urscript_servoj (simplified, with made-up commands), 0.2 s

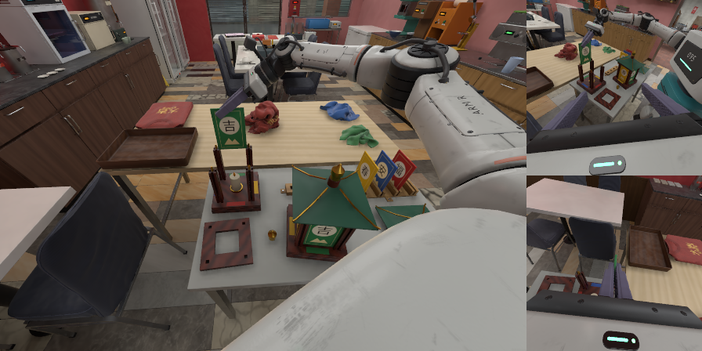R joints 102 43 -108 55 -30 58 -67, 681 -220 335, 37 70 -61, 89 -46 0, 4. L joints 44 65 -13 99 -47 90 -31, 415 236 436, 5 -90 -44, -94 -20 29, 128. Torso joints 397. Base. Head -32 45. Camera 139 -43 608, 60 -37 -71, -53 -85 0
right: servoj([1.7802, 0.7436, -1.8895, 0.9612, -0.5323, 1.0185, -1.1669])
right: rq_move(248)
left: servoj([0.7764, 1.1358, -0.2228, 1.7275, -0.8287, 1.5722, -0.5421])
left: rq_move(0)
set_torso([0.397])
set_base([0.000, 0.000, 0.0000])
set_head([-0.5569, 0.7873])

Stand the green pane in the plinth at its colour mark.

right: servoj([1.7695, 0.7453, -1.8871, 0.9639, -0.5328, 1.0104, -1.1731])
right: rq_move(255)
set_base([0.000, 0.000, 0.0002])
set_head([-0.5541, 0.7875])
